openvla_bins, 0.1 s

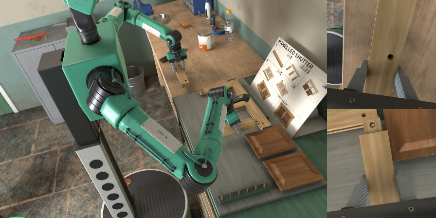R 323 78 1244, 49 62 61, 19 60 -77, 44. L 93 -239 1701, 18 75 64, 97 -26 4, 45. Base. Camera 1870, -18 -75 -64

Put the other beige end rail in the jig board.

129 131 136 129 128 128 80 128 128 128 128 128 128 80 128 128 128
